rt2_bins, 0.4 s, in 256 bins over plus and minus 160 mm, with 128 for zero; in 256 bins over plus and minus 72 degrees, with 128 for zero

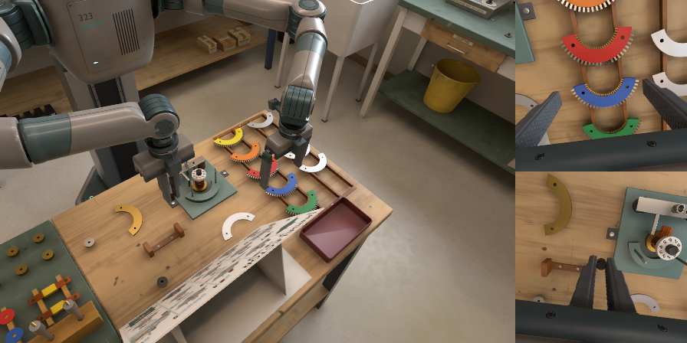R 566 -107 98, 1 0 -100, 0 100 0, 15. L 669 195 63, -1 0 -100, 0 100 0, 128. Base. Camera 1067 -339 821, -44 48 -76, 66 75 9

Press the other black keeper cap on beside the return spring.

0 76 187 130 128 128 128 254 128 129 126 128 128 128 0 128 128 128
